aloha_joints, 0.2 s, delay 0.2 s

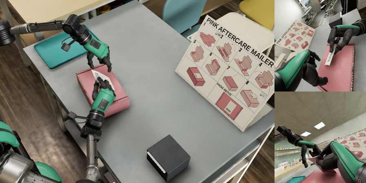R joints 66 54 -95 110 93 46 19, 519 -28 968, 40 91 -11, 70 -23 67, 0, tips 16 40 124, 17 52 125, 7 45 65, -10 43 58, -21 41 53. L joints 77 34 -61 92 74 -69 -4, 566 37 956, 0 -1 -100, -58 82 -1, 42, tips 15 -8 124, 15 -86 125, 6 -44 74, -10 -40 66, -21 -39 60. Torso joints 229. Base. Camera 159 -769 1895, 38 50 -78, 80 -60 0
[1.341, 0.585, -1.061, 1.601, 1.300, -1.212, -0.065, 0.44, 0.015, -0.008, 0.124, 0.015, -0.086, 0.125, 0.006, -0.044, 0.074, -0.010, -0.040, 0.066, -0.021, -0.039, 0.060, 1.155, 0.947, -1.654, 1.924, 1.616, 0.804, 0.328, 0.00, 0.016, 0.040, 0.124, 0.017, 0.052, 0.125, 0.007, 0.045, 0.065, -0.010, 0.043, 0.058, -0.021, 0.041, 0.053, 0.229, 0.000, 0.000, 0.000]

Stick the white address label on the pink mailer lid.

[1.340, 0.586, -1.061, 1.601, 1.299, -1.212, -0.064, 0.44, 0.015, -0.008, 0.124, 0.015, -0.086, 0.125, 0.006, -0.044, 0.074, -0.010, -0.040, 0.066, -0.021, -0.039, 0.060, 1.185, 0.929, -1.689, 1.823, 1.375, 0.844, 0.424, 0.00, 0.018, 0.045, 0.122, 0.018, 0.047, 0.124, 0.007, 0.045, 0.065, -0.010, 0.043, 0.058, -0.021, 0.041, 0.053, 0.229, 0.000, 0.000, 0.000]
